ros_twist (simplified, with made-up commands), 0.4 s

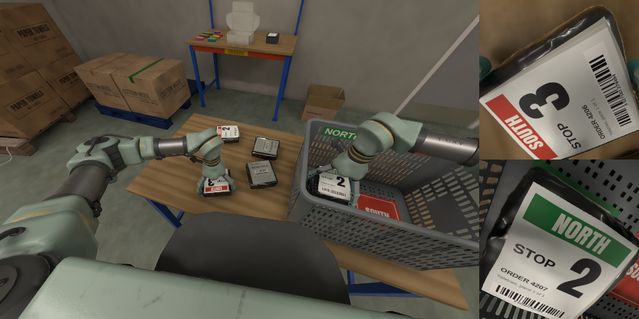R 443 -279 821, 0 1 -100, -18 -98 -1, 142, tips 0 -91 142, 79 46 141, -80 45 141. L 443 157 727, 0 0 -100, 97 24 0, 141, tips 0 78 147, 70 -38 146, -69 -36 146. Base. Camera 102 10 1311, 63 9 -77, 14 -99 0

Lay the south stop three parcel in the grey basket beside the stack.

right_twist: {linear: {x: 0.000, y: 0.001, z: 0.033}, angular: {x: 0.00, y: 0.00, z: 0.00}}
right_gripper: {position: 0.142}
right_thumb: {thumb_x: 0.000, thumb_y: 0.000, thumb_z: 0.000}
right_index: {index_x: 0.000, index_y: 0.000, index_z: 0.000}
right_middle: {middle_x: 0.000, middle_y: 0.000, middle_z: 0.000}
left_twist: {linear: {x: 0.000, y: -0.001, z: 0.036}, angular: {x: -0.01, y: 0.00, z: -0.01}}
left_gripper: {position: 0.126}
left_thumb: {thumb_x: 0.000, thumb_y: 0.000, thumb_z: 0.000}
left_index: {index_x: 0.000, index_y: 0.000, index_z: 0.000}
left_middle: {middle_x: 0.000, middle_y: 0.000, middle_z: 0.000}
cmd_vel: {linear: {x: 0.000, y: 0.000}, angular: {z: 0.000}}
